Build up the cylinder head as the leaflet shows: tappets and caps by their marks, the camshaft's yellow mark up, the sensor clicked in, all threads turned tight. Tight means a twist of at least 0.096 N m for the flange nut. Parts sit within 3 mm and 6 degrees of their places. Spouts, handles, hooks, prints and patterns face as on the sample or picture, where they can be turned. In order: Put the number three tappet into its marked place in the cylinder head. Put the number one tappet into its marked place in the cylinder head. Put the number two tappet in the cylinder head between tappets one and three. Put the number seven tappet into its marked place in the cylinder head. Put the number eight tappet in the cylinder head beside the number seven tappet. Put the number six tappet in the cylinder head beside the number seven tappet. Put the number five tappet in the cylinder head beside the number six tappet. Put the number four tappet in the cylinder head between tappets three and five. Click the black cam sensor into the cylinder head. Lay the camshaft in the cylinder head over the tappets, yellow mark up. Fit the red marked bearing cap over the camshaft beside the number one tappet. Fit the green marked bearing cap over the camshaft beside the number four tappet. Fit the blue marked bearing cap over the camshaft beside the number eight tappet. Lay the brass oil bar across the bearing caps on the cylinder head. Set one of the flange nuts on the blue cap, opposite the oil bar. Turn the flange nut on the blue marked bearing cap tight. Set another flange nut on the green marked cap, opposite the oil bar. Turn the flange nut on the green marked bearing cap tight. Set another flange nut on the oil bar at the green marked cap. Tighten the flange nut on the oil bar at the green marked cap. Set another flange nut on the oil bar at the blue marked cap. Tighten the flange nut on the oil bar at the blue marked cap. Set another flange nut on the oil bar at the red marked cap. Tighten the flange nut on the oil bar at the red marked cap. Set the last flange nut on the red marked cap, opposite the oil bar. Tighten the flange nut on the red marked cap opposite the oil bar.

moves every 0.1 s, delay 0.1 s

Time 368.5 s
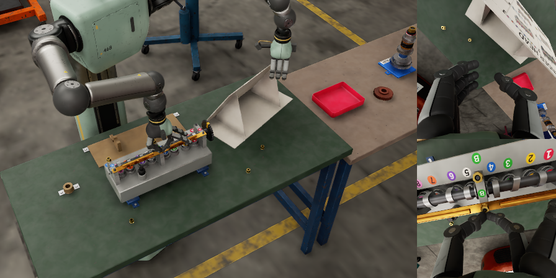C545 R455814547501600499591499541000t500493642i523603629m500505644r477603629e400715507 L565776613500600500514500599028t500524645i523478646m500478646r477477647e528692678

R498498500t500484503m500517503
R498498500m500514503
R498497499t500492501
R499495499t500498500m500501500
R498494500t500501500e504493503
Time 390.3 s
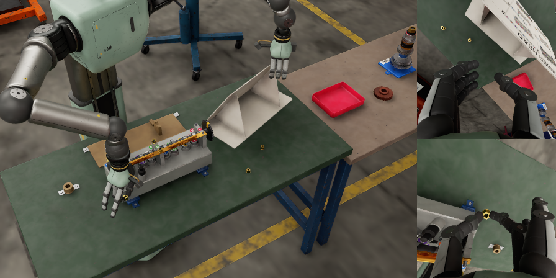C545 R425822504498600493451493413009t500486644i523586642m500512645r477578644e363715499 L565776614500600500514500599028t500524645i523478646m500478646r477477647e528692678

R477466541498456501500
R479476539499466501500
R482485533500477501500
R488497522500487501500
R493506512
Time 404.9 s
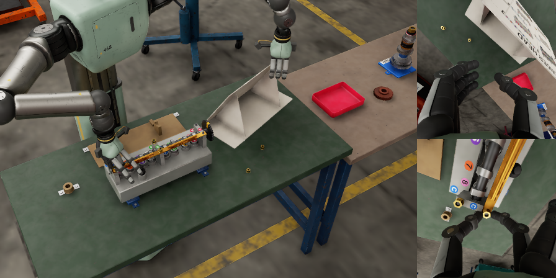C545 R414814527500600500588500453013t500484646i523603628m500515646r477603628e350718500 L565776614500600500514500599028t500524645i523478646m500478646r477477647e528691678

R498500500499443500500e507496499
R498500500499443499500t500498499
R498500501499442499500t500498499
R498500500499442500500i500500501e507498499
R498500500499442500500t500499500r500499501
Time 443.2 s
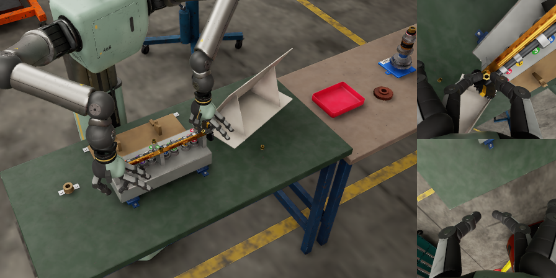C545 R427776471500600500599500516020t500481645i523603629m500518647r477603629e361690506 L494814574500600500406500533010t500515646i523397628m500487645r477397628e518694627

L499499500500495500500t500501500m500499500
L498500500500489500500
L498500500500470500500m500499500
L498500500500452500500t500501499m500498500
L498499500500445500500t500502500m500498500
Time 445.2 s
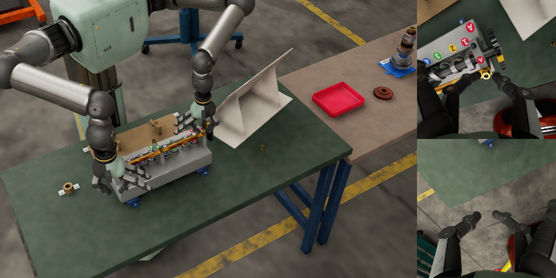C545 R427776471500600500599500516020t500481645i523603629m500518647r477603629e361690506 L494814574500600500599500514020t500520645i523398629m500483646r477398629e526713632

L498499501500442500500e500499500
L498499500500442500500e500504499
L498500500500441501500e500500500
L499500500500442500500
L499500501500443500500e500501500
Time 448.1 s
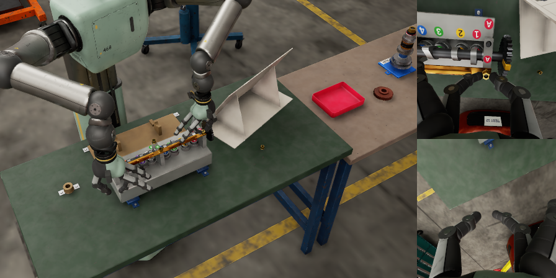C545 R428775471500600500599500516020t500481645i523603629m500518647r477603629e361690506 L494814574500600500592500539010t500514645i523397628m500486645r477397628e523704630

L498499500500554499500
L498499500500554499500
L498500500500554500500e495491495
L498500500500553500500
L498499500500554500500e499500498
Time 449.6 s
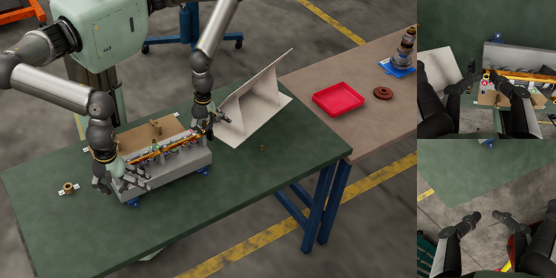C545 R427776471500600500599500516020t500481645i523603629m500518647r477603629e361690506 L494814574500600500410500456010t500514645i523397628m500486645r477397628e519696627

L499500500500554500500
L499499500500550499500
L499499500499531499500
hold
L499499500500502500500
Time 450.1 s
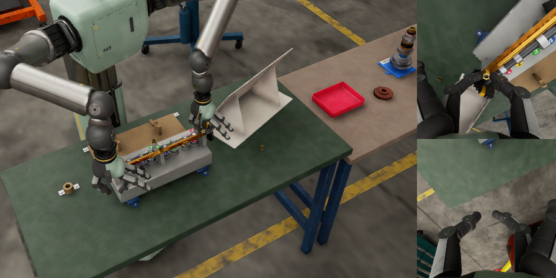C545 R427776471500600500599500516020t500481645i523603629m500518647r477603629e361690506 L494814574500600500406500533010t500514645i523397628m500486645r477397628e518694627

hold
hold
L499500500500497500500t500496499m500503499
L499500500500492500500t500499500m500501500
L499500500500473500500t500501500m500499500
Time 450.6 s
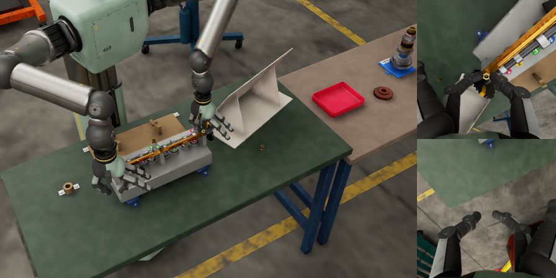C545 R427776471500600500599500516020t500481645i523603629m500518647r477603629e361690506 L494814574500600500405500531011t500515645i523397628m500486645r477397628e518694627

L499500500500452500500
L499500500500443500500t500501500m500499500
L498500500500441500500m500498500e506514502
L498500500500442500500t500501499m500498500
L498500500500441500500
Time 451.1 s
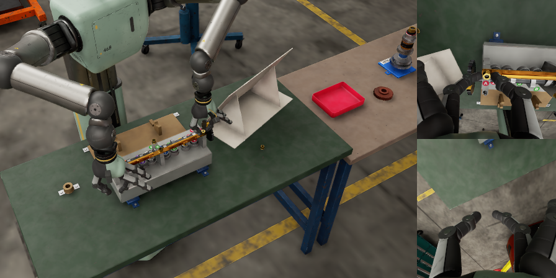C545 R428776471500600500599500516020t500481645i523603629m500518647r477603629e361690506 L494814574500600500418500443015t500517646i523397628m500484646r477397628e521700629

L498500501500441500500t500503499
L498500501500442500500i500500501r500500501e505513503
L498500500500441501500m500499501
L498499499500442501500t500501500i500501501r500501501
L498500500501441500500e503513500
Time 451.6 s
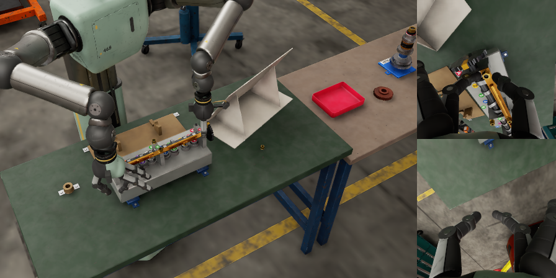C545 R427776471500600500599500516020t500481645i523603629m500518647r477603629e361690506 L494814574500600499515499401019t500520645i523396628m500483646r477396628e524707631

L498500501501441500500
L498500501500442500500
L498500500500441500500e502512501
L498499500500441500500e499500498
L498499500500441500500e498498497
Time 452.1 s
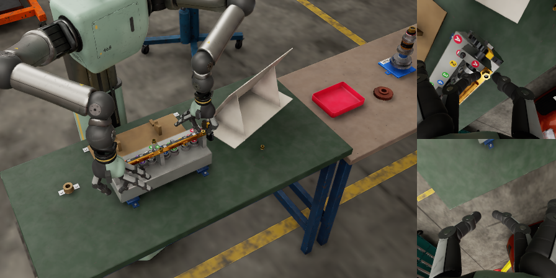C545 R427776471500600500599500516020t500481645i523603629m500518647r477603629e361690506 L494814574500600500595500470020t500520645i523397629m500482647r477398629e526713632

L498499500500442500500
L498500500500441501500e500500500
L499500501500441501500
L499499500500442500500e500505499
L498500500500442500500e499499498
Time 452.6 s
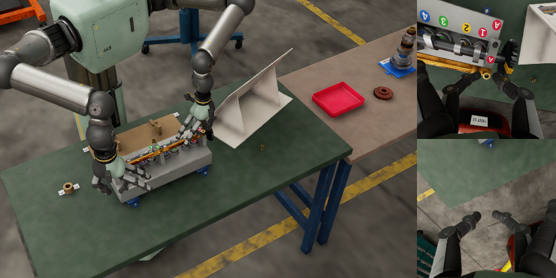C545 R427776471500600500599500516020t500481645i523603629m500518647r477603629e361690506 L494814574500600500570500572020t500520645i523397629m500482647r477397629e526713633

L498500500500442500500e499499498
L498499500500441500500
L498499500500445501500e500500500
L499500501500465501500
L498499501500488500500
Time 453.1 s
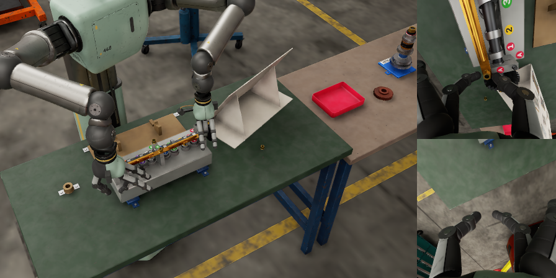C545 R428776471500600500599500516020t500481645i523603629m500518647r477603629e361690506 L494814574500600500474500597020t500520645i523397629m500482647r477397629e526713632

hold
hold
Lt500498500m500502500
L499500499t500495500m500505500
hold
Lt500495500m500505500
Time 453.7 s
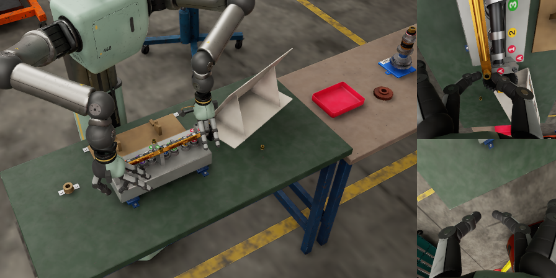C545 R427776471500600500599500516020t500481645i523603629m500518647r477603629e361690506 L494814574500600500470500595015t500517645i523397629m500485647r477397629e526712632

Lt500501500m500505500
Lt500499500m500501500
Lt500490496i500503502m500515493r500503502
Lt500479490i500506505m500528484r500506505
Lt500473485i500506505m500537475r500506505
Lt500474486i500506505m500536477r500506505
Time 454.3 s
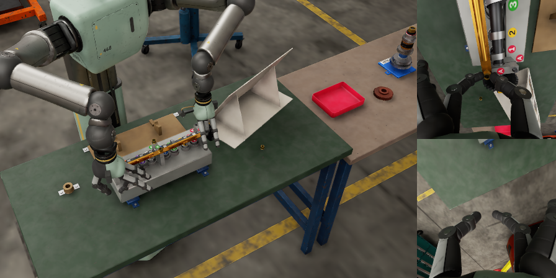C545 R427776471500600500599500516020t500481645i523603629m500518647r477603629e361690506 L494814574500600500470500595008t500515644i523401632m500489646r477401632e526712632

Li500506505r500506505
Li500507505r500507505
Li500507504r500507504
Li500507504r500507504
Li500507504r500507504
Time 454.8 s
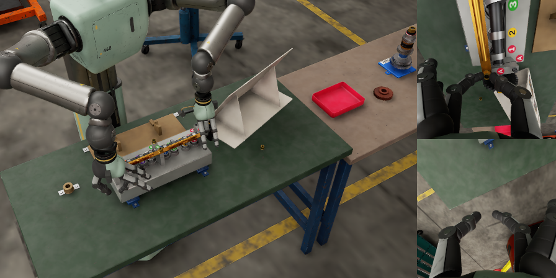C545 R427776471500600500599500516020t500481645i523603629m500518647r477603629e361690506 L494814574500600500470500595007t500514644i523411639m500489646r477411639e526712632

Li500507504r500507504
Li500507504r500507504
Li500507503r500507503
L498498499
hold
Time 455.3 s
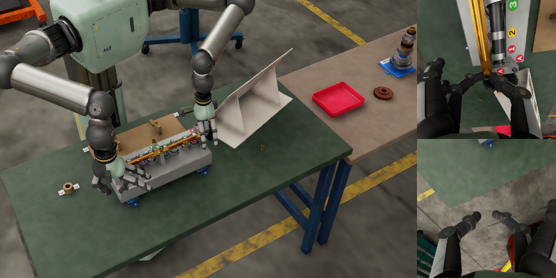C545 R427776471500600500599500516020t500481645i523603629m500518647r477603629e361690506 L494814574500600500470500595007t500514644i523421644m500489646r477421644e526712632

hold
Li500493497r500493497
Li500485492r500485492
Li500485491r500485491
Li500485490r500485490
Li500487490r500487490
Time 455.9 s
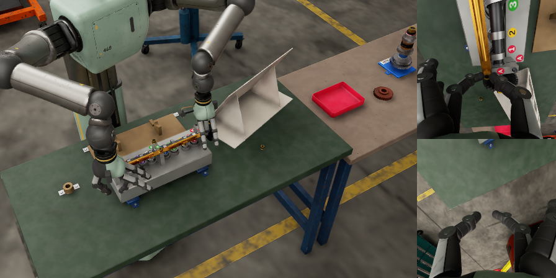C545 R428776471500600500599500516020t500481645i523603629m500518647r477603629e361690506 L494814574500600500470500595007t500514644i523409638m500489646r477409638e526712632

hold
Li500493495r500493495
hold
hold
L499498499500509500500
L498499499500520500500e498495497
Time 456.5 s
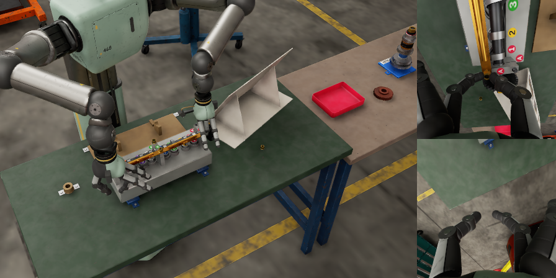C545 R428776471500600500599500516020t500481645i523603629m500518647r477603629e361690506 L494814574500600500470500595007t500514644i523396628m500489646r477396628e526712632

L498499499500529499500
L498499499500536499500
L498499499500541500500
L498499499500544500500e497491497
L498499499500545500500
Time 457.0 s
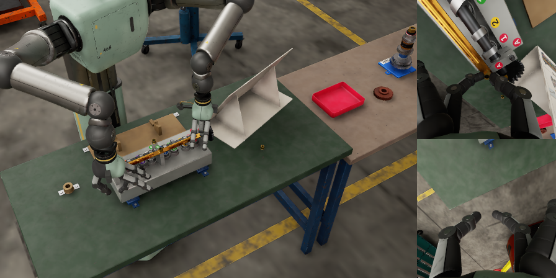C545 R427776471500600500599500516020t500481645i523603629m500518647r477603629e361690506 L494814574500600500526500597007t500514644i523396628m500489646r477396628e525709631

L498499500500546499500
L498499500500546499500e496492496
L498499500500546500500
L498499500500546500500e496490497
L498499500500546500500
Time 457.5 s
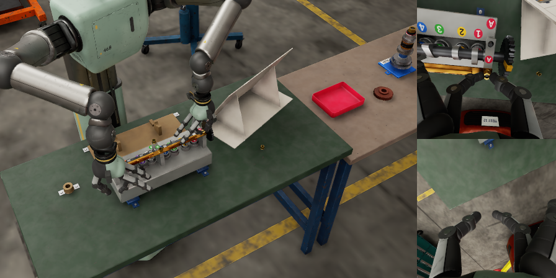C545 R427776471500600500599500516020t500481645i523603629m500518647r477603629e361690506 L494814574500600500590500544007t500514644i523396628m500489646r477396628e523704630

L498498500500546499500
L499499500500546499500
L499499500500545500500e494491495
L499499500500545500500
L499499500500545499500e499500498
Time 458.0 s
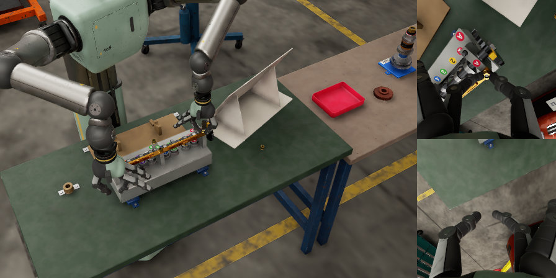C545 R427776471500600500599500516020t500481645i523603629m500518647r477603629e361690506 L494814574500600500592500460007t500514644i523396628m500489646r477396628e520698628

L499499500500545499500
L499499500500546500500
L499499500500546500500e502503501
L499499500499545500500
L499499500499544500500e500500500
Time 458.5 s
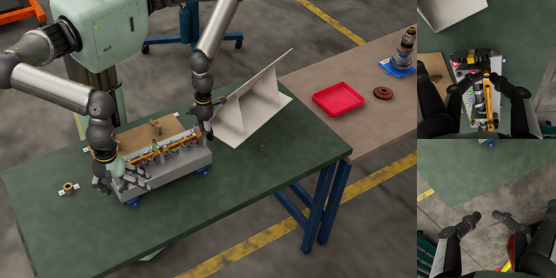C545 R427776471500600500599500516020t500481645i523603629m500518647r477603629e361690506 L494814574500600500529500404007t500514644i523396628m500489646r477396628e520697627

L499499500500542499500e502504500
L499499500500539499500
L500499500500535499500
L500499500500531499500e500502499
L499499500500527500500e504509502
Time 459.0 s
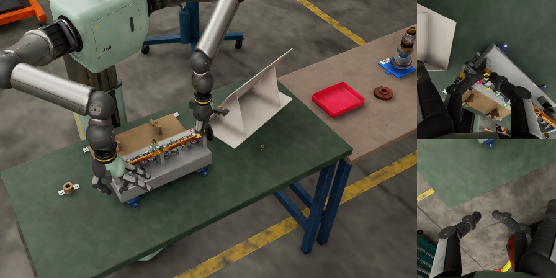C545 R427776471500600500599500516020t500481645i523603629m500518647r477603629e361690506 L494814574500600500455500411007t500514644i523396628m500489646r477396628e519697627

L500499500500524500500
L500499500499520500500
L499499500499516500500
L499499500500509499500
hold
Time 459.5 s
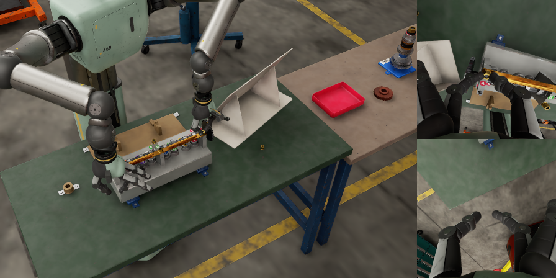C545 R427776471500600500599500516020t500481645i523603629m500518647r477603629e361690506 L494814574500600500423500437007t500514644i523396628m500489646r477396628e520697628

hold
L500499500500496500500t500481490m500529484
L499498500500491500500t500493497m500511496
L499498500500491500500t500501500m500500501
L499498500500493500500m500499500
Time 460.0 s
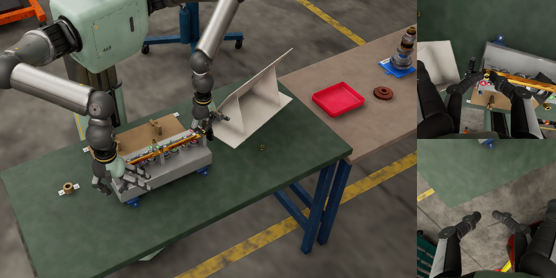C545 R427776471500600500599500516020t500481645i523603629m500518647r477603629e361690506 L494814574500600500425500433008t500514644i523396628m500488646r477396628e520698628

L499497500500496500500
L498495500500498500500t500500499m500499499
L498490501t500503499m500498499
L498487501t500504500m500496500
L498491501m500496500
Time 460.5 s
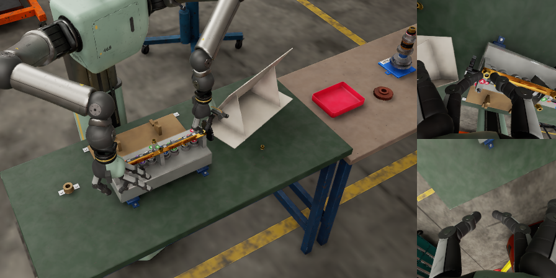C545 R428776471500600500599500516020t500481645i523603629m500518647r477603629e361690506 L494812574500600500430500428012t500516644i523396628m500486646r477396628e520696629

Lt500502501i500501501m500497500r500501501
Lm500498500
L498500500t500501501
hold
hold
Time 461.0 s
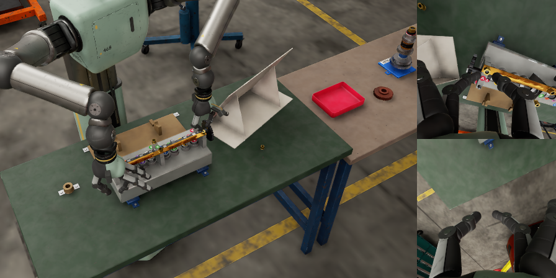C545 R428776471500600500599500516020t500481645i523603629m500518647r477603629e361690506 L494810574500600500430500428020t500520645i523397629m500482646r477397629e520695630

hold
L498500501
hold
L498500500
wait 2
L501492498t500503500m500497500
L505485496
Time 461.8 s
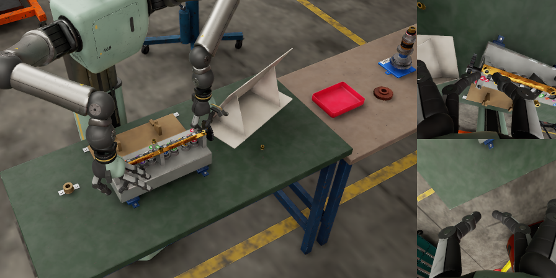C545 R427776471500600500599500516020t500481645i523603629m500518647r477603629e361690506 L494809574500600500430500428020t500520645i523397629m500482646r477397629e520695630

L513487491500496500500
L521495486500490500500
L530505482500478500500
L535512482500467500500e504520493
L538516488500458501500e506523496
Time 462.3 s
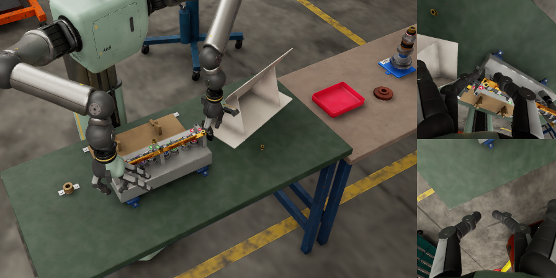C545 R427776471500600500599500516020t500481645i523603629m500518647r477603629e361690506 L506807567500600500450500413026t500523645i523397629m500479646r477397629e520695630

L538517497499454501500e509525502
L536518506499452500500
L532517512500452500500
L529516516500451501500
L528515518500451501500
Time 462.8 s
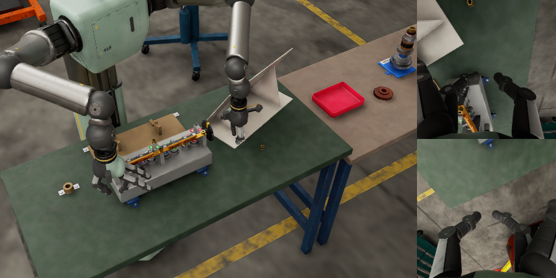C545 R428775471500600500599500516020t500481645i523603629m500518647r477603629e361690506 L526817568498600499535500407026t500523645i523397629m500479646r477397629e526708634

L527515520501452501500
L526515521501452501500e507520514
L526516522501452502500e506519514
L527517524500451502500e505519516
L528521525501451501500e505524514
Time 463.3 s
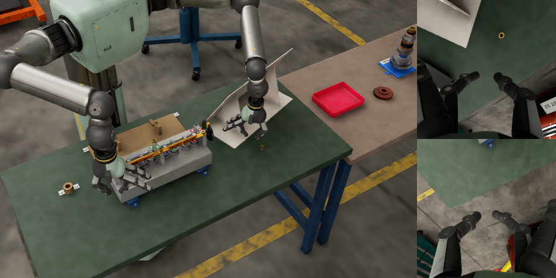C545 R427776471500600500599500516020t500481645i523603629m500518647r477603629e361690506 L542826579496600498596503472026t500523645i523397629m500479646r477397629e531718645

L527524524501454501500e503527511
L522529521501459502500e500527506
L516530515501468501500
L508526508501481500500
L502518503500492500500
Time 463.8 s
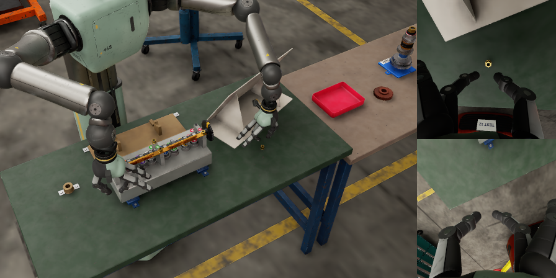C545 R428776471500600500599500516020t500481645i523603629m500518647r477603629e361690506 L555841589495600498589505545026t500523645i523397629m500479646r477397629e533731652

L499509500500497500500
L497504500
hold
hold
hold
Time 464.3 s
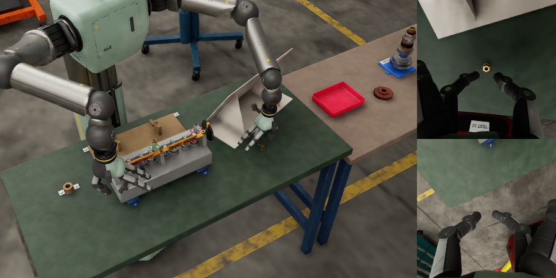C545 R427776471500600500599500516020t500481645i523603629m500518647r477603629e361690506 L555845589495600498587505549026t500523645i523397629m500479646r477397629e532735651

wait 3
L497506500t500498500m500501500
L496514500500501499500t500496499m500504499
L496517501t500489496i500503502m500516494r500503502
L497516501t500499500i500501500m500501500r500501500
L498508500i500499499r500499499
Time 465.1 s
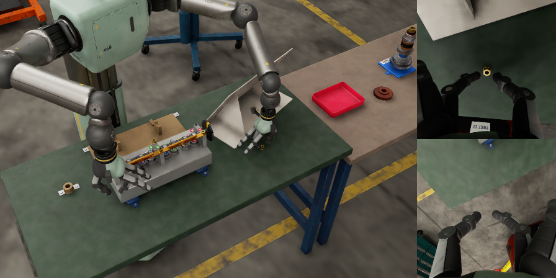C545 R427776471500600500599500516020t500481645i523603629m500518647r477603629e361690506 L554850589496600498588505548018t500519644i523398630m500484645r477398630e532737650

L497502501
Lt500503501
hold
Lt500500501m500500501
Lt500496500m500504500
Lm500504500
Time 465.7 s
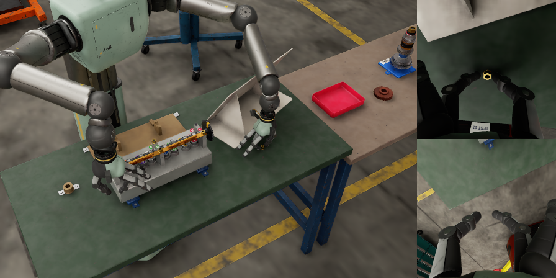C545 R427776471500600500599500516020t500481645i523603629m500518647r477603629e361690506 L554852589496600498588505548020t500519645i523397629m500481646r477397629e531739649

Lt500495500m500505500
Lt500495500m500504500
Lm500505500
L498500500t500499500m500503499
L498498500t500495498i500504503m500510496r500504503
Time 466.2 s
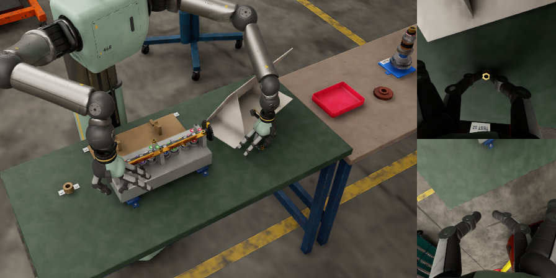C545 R427776471500600500599500516020t500481645i523603629m500518647r477603629e361690506 L554852589496600498588505548011t500515645i523397629m500486647r477397629e531739649

L497491499t500490495i500506505m500517492r500506505
L494481496t500488494i500506505m500519491r500506505
L486471488499496500500t500487495i500506505r500506505
L477464479499491500500t500488495i500506505r500506505
L469462471500485500500i500507505r500507505e498485483
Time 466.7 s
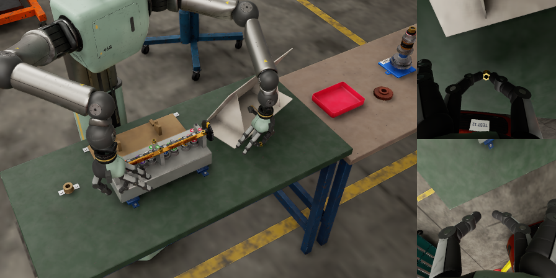C545 R428776471500600500599500516020t500481645i523603629m500518647r477603629e361690506 L550843585496600496585505552008t500514644i523404635m500487646r477404635e532735650

L464461465500479500500i500507504m500519492r500507504
L461462463500475501500i500507504r500507504
L460461462499471501500i500507504r500507504e493491473
Re509499500 L459462464499469501500i500507504r500507504e491479470
Re510499500 L456462469499468501500i500507504r500507504e489471469
